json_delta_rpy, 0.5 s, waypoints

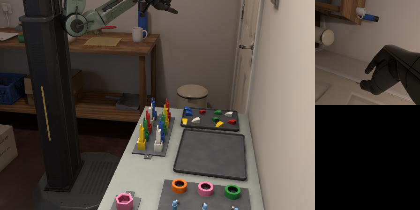R 438 319 323, 84 32 -44, -34 94 2, 11, tips 19 35 149, 21 78 150, 8 52 89, -13 48 80. Base. Camera 503 -1469 617, -7 90 -42, 100 8 1

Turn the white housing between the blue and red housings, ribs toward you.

{"arm": {"position": {"x": -0.1, "y": 0.0, "z": 0.0}, "rotation": {"roll": 0.0, "pitch": 0.0, "yaw": -0.1}, "thumb": {"thumb_x": 0.1, "thumb_y": 0.0, "thumb_z": 0.0}, "index": {"index_x": -0.3, "index_y": -0.8, "index_z": -0.1}, "middle": {"middle_x": 0.0, "middle_y": 0.1, "middle_z": 0.2}, "ring": {"ring_x": 0.0, "ring_y": 0.1, "ring_z": -0.4}}, "base": {"forward": 0.1, "left": 0.0, "turn_left": -9.5}}
